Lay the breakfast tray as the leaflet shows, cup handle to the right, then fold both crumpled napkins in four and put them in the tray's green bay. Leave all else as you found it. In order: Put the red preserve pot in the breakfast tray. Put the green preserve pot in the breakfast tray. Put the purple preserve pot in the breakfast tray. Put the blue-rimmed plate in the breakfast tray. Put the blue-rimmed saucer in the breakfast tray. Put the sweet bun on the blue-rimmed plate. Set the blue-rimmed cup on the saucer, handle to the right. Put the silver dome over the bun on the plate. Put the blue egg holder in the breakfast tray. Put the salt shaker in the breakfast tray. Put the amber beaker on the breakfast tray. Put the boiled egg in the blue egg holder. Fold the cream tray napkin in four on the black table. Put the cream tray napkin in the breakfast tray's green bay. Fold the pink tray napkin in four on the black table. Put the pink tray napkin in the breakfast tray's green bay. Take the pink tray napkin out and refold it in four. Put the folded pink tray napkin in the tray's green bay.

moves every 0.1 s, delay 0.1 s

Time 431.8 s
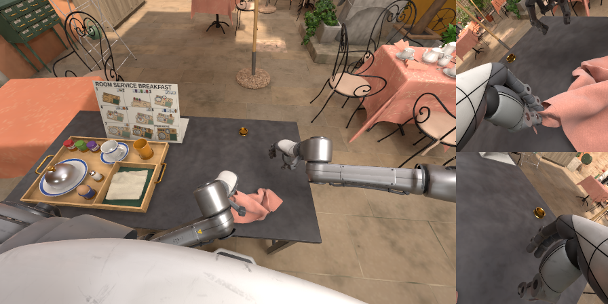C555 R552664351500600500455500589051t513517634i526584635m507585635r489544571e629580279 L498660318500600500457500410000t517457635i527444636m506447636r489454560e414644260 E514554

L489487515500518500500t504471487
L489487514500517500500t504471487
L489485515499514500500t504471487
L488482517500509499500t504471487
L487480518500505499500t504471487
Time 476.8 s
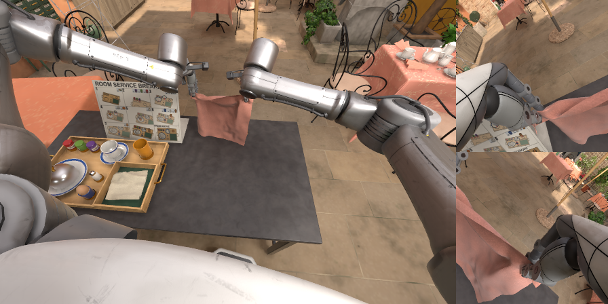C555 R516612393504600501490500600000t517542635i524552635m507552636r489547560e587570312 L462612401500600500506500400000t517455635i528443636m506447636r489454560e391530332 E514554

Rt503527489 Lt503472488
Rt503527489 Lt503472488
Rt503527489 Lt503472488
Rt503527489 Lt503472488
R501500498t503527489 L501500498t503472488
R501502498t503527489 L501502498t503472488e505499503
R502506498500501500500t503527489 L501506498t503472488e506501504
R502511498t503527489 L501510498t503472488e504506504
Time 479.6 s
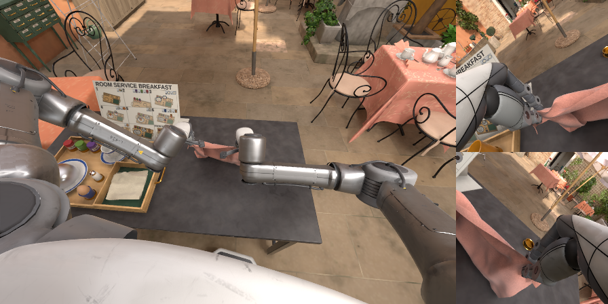C555 R511651356504598517493484598000t517542635i524551635m507552636r489547560e595604293 L457651364499599517507517402000t517455635i528443636m506447636r489454560e384560328 E514554

R498518479504499500500t503527489e501515488 L498519479504500500500t503472488
R498519478503500500500t503527489e500516486 L497519478504500501500t503472488
R498519477503500500500t503527489e499515486 L498519478503500501500t503472488
R498519478503500501500t503527489e500515486 L498519478503500500500t503472488
R498519478503500501500t503527489e500515486 L498519478503500500500t503472488
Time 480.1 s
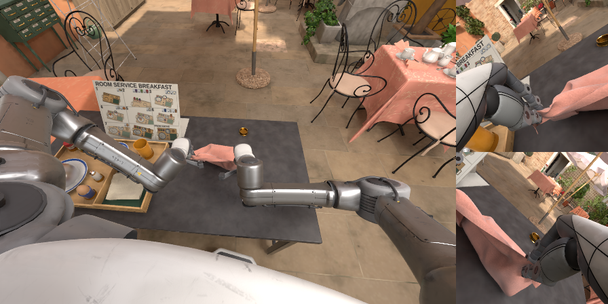C555 R509661345504597523493477597000t517541635i524551635m507552636r489547560e595612286 L455661353499597524507524403000t517455635i528443636m506447636r489454560e385570326 E514554

R498519478504500500500t503527489e499515485 L497519478504500500500t503472488
R498519478504499500500t503527489e499514485 L498519478504500501500t503472488
R498520478503499500500t503528489e499514485 L498519478503500501500t503472488
R498519479503500501500t503528489e498514485 L498519478503501500500t503472488
R498519479504500501500t503528489e498513485 L498519478504500500500t503472488
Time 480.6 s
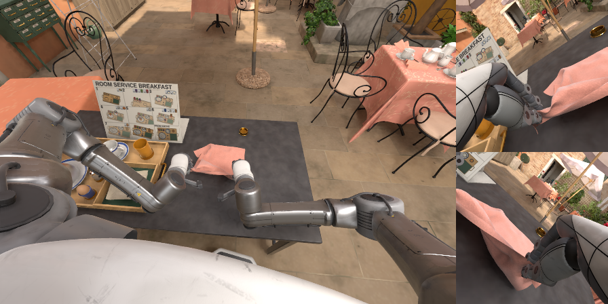C555 R508670335503596529492471596000t517541635i524551635m507552636r489547560e594620278 L454670343498596529506529404000t517455635i528443636m506447636r489454560e386583323 E514554

R498519478504500500500t503528489e498512485 L498519478504500500500t503472488
R498518477504500500500t503527489e497512485 L498518478504500501500t503472488e500528484
R498517477504499501500t503527489 L498517477504500501500t503472488e496529479
R497515476504499501500t503528489 L497515476504500500500t503472488e497527479
R498513477504500500500t503528489 L498513476504500500500t503472488e497524480
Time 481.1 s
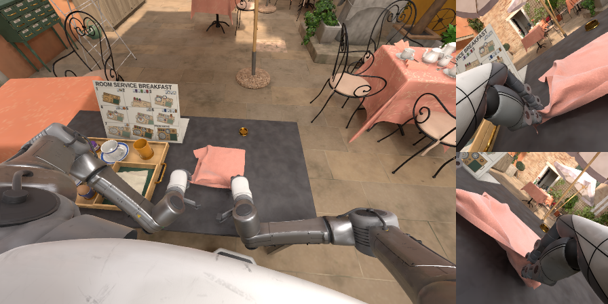C555 R506680325502593536492464593000t517541635i524551635m507552636r489547560e593626270 L453680332498594535506535407000t517455635i528443636m506447636r489454560e386597315 E514554

R498510479504500500500t503528489 L498510480504500500500t503472488e496521480
R499507484504500500500t503528488 L498507483504500500500t503472488e497517483
R499504488t503528488 L498504488503500500500t503472488e497512487
R500503492501500500500t503528488 L500502492502500500500t503472488e498508490
R500501495t503527488 L500501496t503472488e499504494
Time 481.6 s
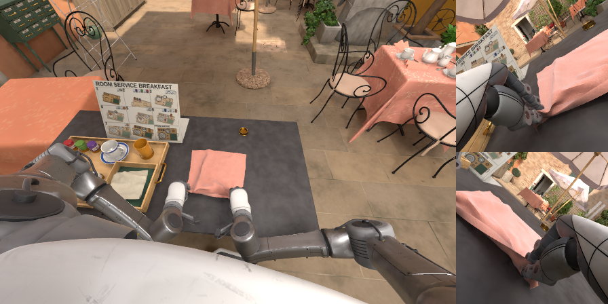C555 R505683318503591541492460591000t517542635i524551635m507552636r489547560e592630265 L452683325498591540507540409000t517455635i528443636m506447636r489454560e384605307 E514554

Rt503528488 Lt503472488
Rt503528489 Lt503472488
Rt503528489 Lt503472488
Rt503528489 Lt503472488
Rt503528488 Lt503472488
Rt503528488 Lt503472488
R501500499501500501500t503528488 Lt503472488
Rt503528488 Lt503472488
Rt503528488 Lt503472488
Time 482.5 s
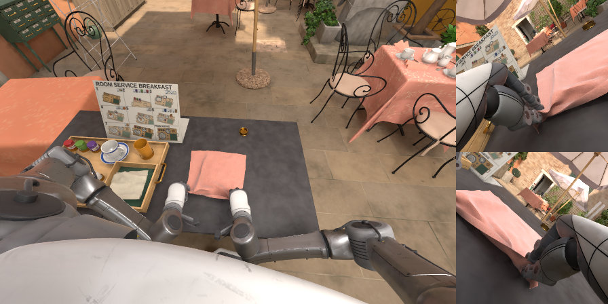C555 R505684317502591541492459591000t517541635i524551635m507552636r489547560e592630265 L451684325498591541507541409000t517455635i528443636m506447636r489454560e384605307 E514554

R501499500t503528488 L500499500t503472488
Rt503528488 Lt503472488
Rt503528488 Lt503472488
Rt503528488 Lt503472488
Rt503527489m498488493 Lt503473488
Rt502519492i500496498m499496495r500499502 Lt502482492i496508496m500506495r500501502
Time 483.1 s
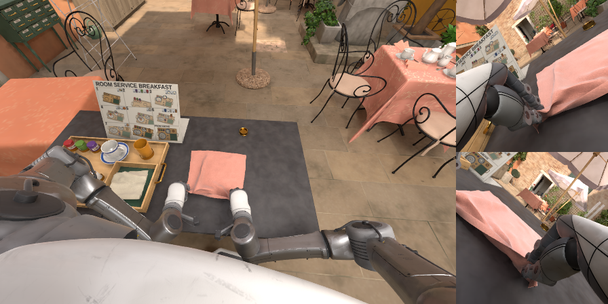C555 R505684317502591541492459591000t517541635i524551635m507552636r489547560e592630265 L451684325498591541507541409000t517455635i528443636m506447636r489454560e384605307 E514554

Rt499500497i502512502m500512499r500499505 Lt499502498i499492500m501489499r500502506
Rt497485499i502524501m501523500r500496508 Lt497519499i499482499m501481499r500502507
Rt497480500i500522501m500520500r500499507 Lt496523500i499481500m501476500r500501506
Rt497481501i499518499m500517500r500499506 Li499485499m501482500r500501506
Rt499492500i499507499m500507500r500500504 Lt499508500i499494500m500492500
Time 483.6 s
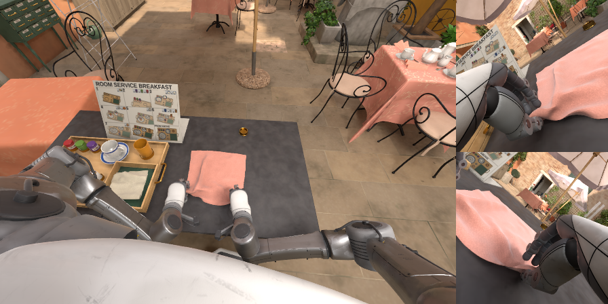C555 R505684317502591541492459591033t514525634i526576636m507574635r489544569e592630265 L451684325498591541507541409035t514475634i526424636m507424635r489456568e384605307 E514554

Rt500498500
hold
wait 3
R500498496 L500497497500500501500
R500496492 L499493495499500501500
R501493488500500499500 L497488492498500500500
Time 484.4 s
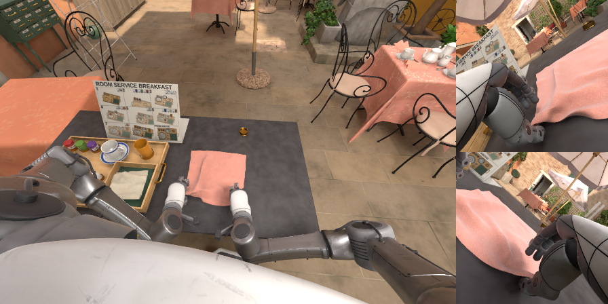C555 R505683316502591541492459591038t514523634i525578635m507578635r489544572e592630264 L451683324497592540506540409039t514477634i526422636m507422635r489457571e383604306 E514554

R501490486499500499500 L496485492497501500500
R502487489496500500500 L496483494495503500500
R505484494494501501500e507496503 L496483498493505501500
R507481500491502501500e508493507 L496483501492506501500e487470510
R509479504489503501500e508492508 L496481503491507500500e486465511
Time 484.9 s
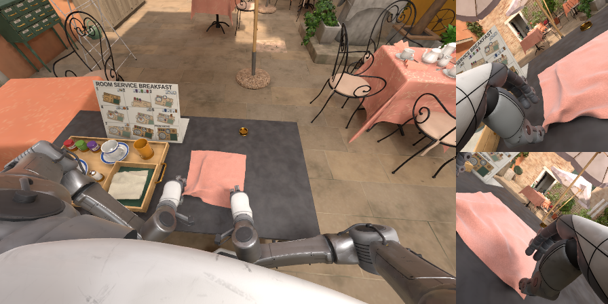C555 R507676312502594533493467594038t514523634i525578635m507578635r489544572e595629264 L449675323498595531500531405039t514477634i526422636m507422635r489457571e377595308 E514554

R509478505489503501500e507491508 L496480503490507500500e485461508
R509478504489503502500e507491509 L496481502490507500500e485461506
R508479503490503501500 L496481502491507500500
R508481503491502501500 L497483502492506500500
R506485503493502501500 L498487502493505500500
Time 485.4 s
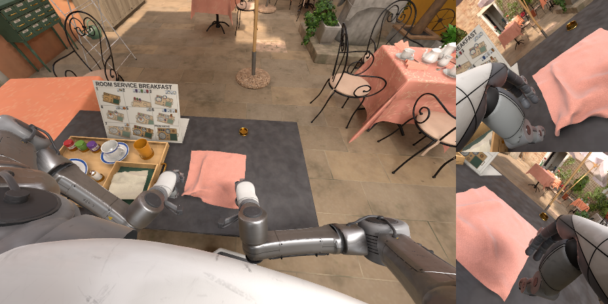C555 R511667314501599516498484599038t514523634i525578635m507578635r489544572e598625268 L447666324501599516489516402039t514477634i526422636m507422635r489457571e370576311 E514554

R504489502495501501500 L499491501496503500500
L499494500498502500500
hold
hold
hold
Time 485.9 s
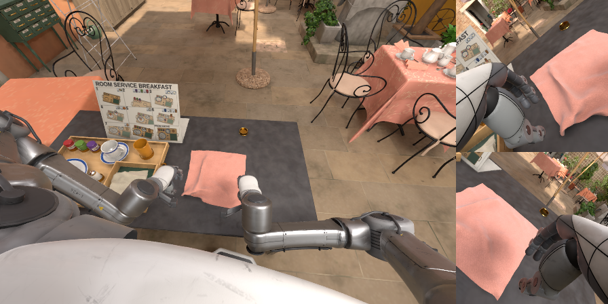C555 R512664314500599510499490599038t514523634i525578635m507578635r489544572e599624269 L446663324501599511485511402039t514477634i526422636m507422635r489457571e369571310 E514554

R501500503500501500500 L502501502
R501501508499502500500 L504502507499500500500
R500503514499502500500e496496509 L506503513
R500505520498502500500 L508504518498500500500
R500506526498503500500 L510506524498499500500e513498515
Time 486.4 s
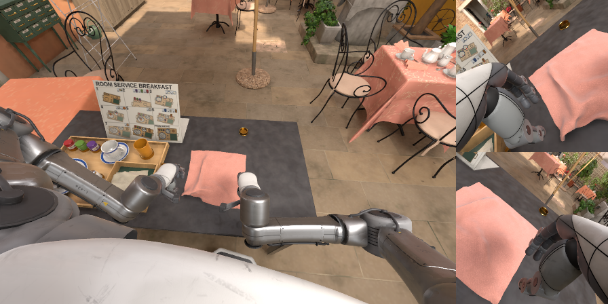C555 R512665320501600508502492600038t514523634i525578635m507578635r489544572e597623272 L448665329501600509485509402039t514477634i526422636m507422635r489457571e370571313 E514554

R500507530498503500500 L512507527498499501500
R500508531498504500500 L513507528498500501500
R500508531498504501500e490494514 L512508528497500500500
R500510530498504501500 L511511527497500500500
R500513527498504500500 L510514525498500500500
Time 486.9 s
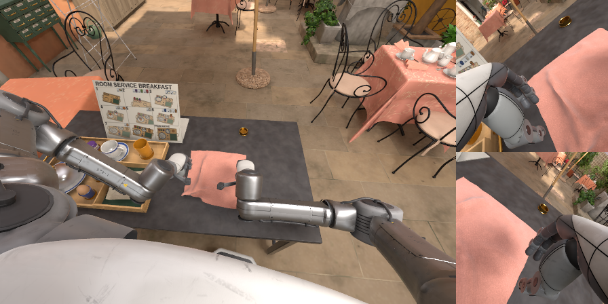C555 R511671337501600503510497600038t514523634i525578635m507578635r489544572e592621278 L454671345500600503486503401039t514477634i526422636m507422635r489457571e377571320 E514554

R500520521 L509520518e516511511
R500526513 L506525511e515514509
R500527505 L503525504e510517503
R501523500 L501522500e508517500
R501517498 L500516499
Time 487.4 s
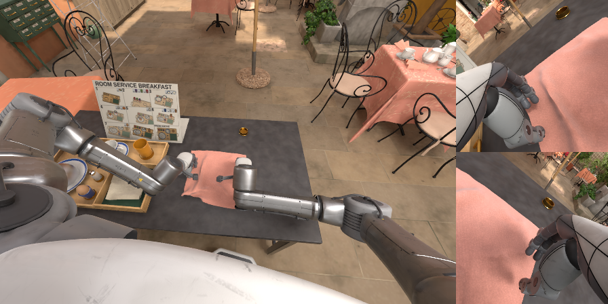C555 R511683343501600502511498599038t514523634i525578635m507578635r489544572e588623278 L456684349500600503486503401039t514477634i526422636m507422635r489457571e383578323 E514554

R501512498 L501511498500500500500
R500506498500500501500 L501505499
hold
L500499499
R501499499
hold
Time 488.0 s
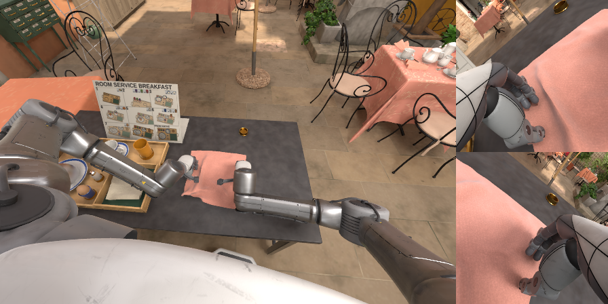C555 R511686343500600502511498599038t514523634i525578635m507578635r489544572e587624277 L456686349500600502486502401039t514477634i526422636m507422635r489457571e384580323 E514554

hold
R501500499 L501500499
R501502499 L501502499
R501503499 L501503499
hold
hold
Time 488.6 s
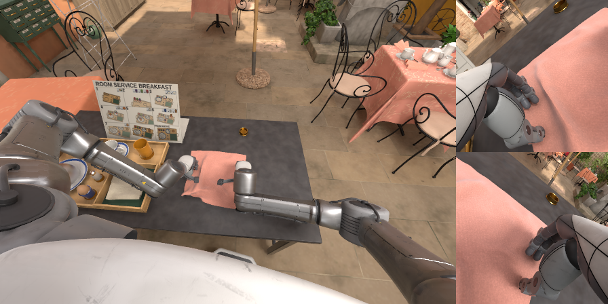C555 R511687343500600502511498599038t514524634i525578635m507578635r489544572e587624277 L456687350500600502486502401038t514476634i526422636m507422635r489457571e384581323 E514554

R500501499 L500502499
R500502499
hold
Rt500501500
hold
L501503499
R501502499 Lt500500501
L500502499
hold
Rt500500501
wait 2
R501503499
hold
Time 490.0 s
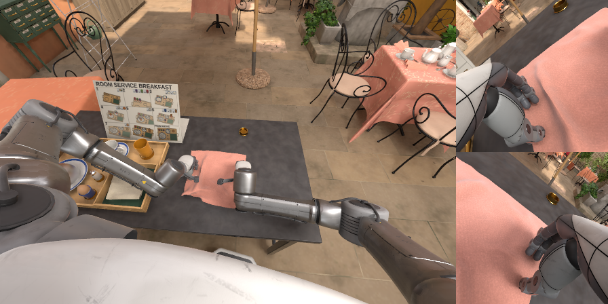C555 R511686343500600502511498599037t514524635i525578635m507578635r489544572e587624278 L456686350500600502486502401038t514476635i526422636m507422635r489457571e384580323 E514554

Rt501505500i500497500m500497500 Lt501495500i500504500m500503501
R501502499t501506500i500496500m500495500 Lt501494500i500506500m500504501
Ri500496500 Lm500505500
Rt501506499i500496500m500495500 Lt501493500i500506500m500506500
Rt501506499i500496500m500495500 Lt501492500i500506500m500506500
Rt501505500i500496500m500495500 Lt501492499i500506500m500505500
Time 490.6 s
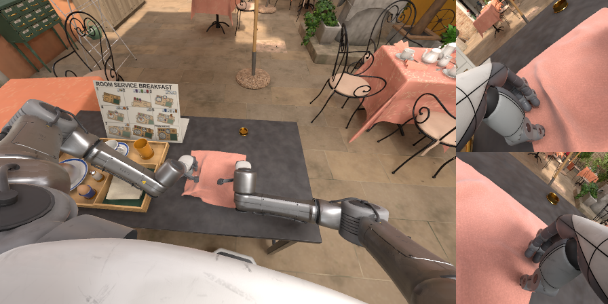C555 R511687343500600502511498599025t515530634i525572635m507571635r489544572e587624278 L456686350500600502486502401028t514474635i526431636m507430636r489457571e384580324 E514554

Ri500496500m500495500 L501502500t502490499i500506500m500506500
Rt500503500i500496500m500495500 Lt502489499i500506500m500506500
Rt501504500i500496500m500495500 Li500506500m500506500
Rt501505500i500496500m500495500 L500502499t501492499i500506499m500506499
Ri500496500m500495500 Lt501491499i500506499m500506499
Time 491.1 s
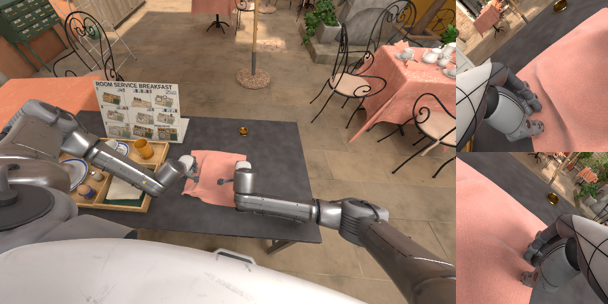C555 R511686343500600502511498599012t516536634i525565635m507562635r489544572e587624277 L456686350500600502486502401011t516467635i526441635m507439635r489457571e384580323 E514554

Rt501504500i500496500m500495500 Li500506500m500505500
Rt501505500i500495500m500495500 Lt501492499m500504500
Rt501505500i500495500m500495500 Lt501492499i500505499m500504500
Rt501505500i500495500m500495500 Lt501492499i500505499m500505500
Rt501505500i500495500m500495500 L501502500t501493499m500505500
